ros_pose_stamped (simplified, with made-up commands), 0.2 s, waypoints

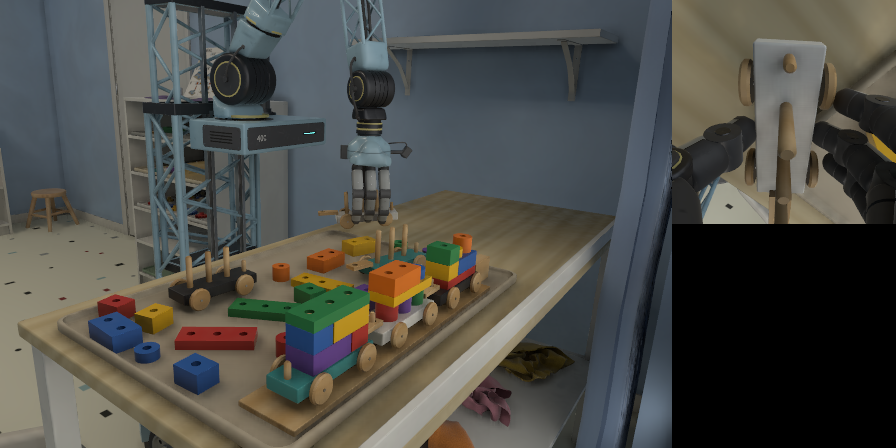R 484 -34 73, 1 -1 -100, 63 -77 1, 43, tips 0 -34 176, 30 48 178, 0 32 178, -30 48 178. Base. Camera 1096 -1063 357, -54 80 -26, 82 57 2
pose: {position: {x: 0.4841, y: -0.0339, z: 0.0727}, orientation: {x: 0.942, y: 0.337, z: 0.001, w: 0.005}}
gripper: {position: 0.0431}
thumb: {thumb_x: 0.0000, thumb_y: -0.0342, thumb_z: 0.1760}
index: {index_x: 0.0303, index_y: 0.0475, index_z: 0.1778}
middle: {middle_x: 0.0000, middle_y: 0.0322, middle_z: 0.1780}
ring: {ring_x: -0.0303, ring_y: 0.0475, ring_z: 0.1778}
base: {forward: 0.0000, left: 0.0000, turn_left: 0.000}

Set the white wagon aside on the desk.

pose: {position: {x: 0.4931, y: 0.0016, z: 0.0702}, orientation: {x: 0.977, y: 0.212, z: 0.002, w: 0.004}}
gripper: {position: 0.0284}
thumb: {thumb_x: 0.0000, thumb_y: -0.0268, thumb_z: 0.1745}
index: {index_x: 0.0303, index_y: 0.0483, index_z: 0.1780}
middle: {middle_x: 0.0000, middle_y: 0.0195, middle_z: 0.1751}
ring: {ring_x: -0.0303, ring_y: 0.0483, ring_z: 0.1780}
base: {forward: 0.0001, left: 0.0000, turn_left: 0.000}
